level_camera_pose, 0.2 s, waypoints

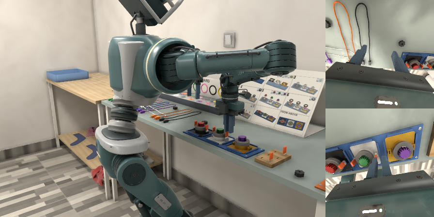R 257 391 1084, 1 100 0, 59 0 -81, 13. L 150 325 1438, -1 100 0, 44 0 -90, 70. Base. Camera 456, -1 26 96, 100 3 0
R564598521501600500559500419013 L537581609499600500544500410070 B500500500

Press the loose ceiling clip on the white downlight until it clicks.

R564601521
